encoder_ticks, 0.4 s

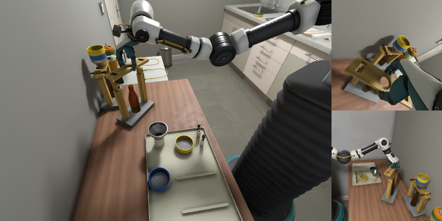R joints 54 32 57 -5 -88 45, 561 -590 309, 2 4 -100, 39 -92 -3, 46, tips 14 16 124, 23 77 125, 6 77 125, -10 43 56, -22 42 51. Torso joints 435. Base. Camera 740 25 619, -37 -63 -69, -85 53 -3
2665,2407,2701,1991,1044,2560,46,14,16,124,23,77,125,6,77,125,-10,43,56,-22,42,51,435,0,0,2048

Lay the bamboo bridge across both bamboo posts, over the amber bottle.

2690,2471,2632,2131,1119,2518,32,18,60,109,21,53,120,5,53,117,-10,43,56,-22,42,51,435,0,0,2048
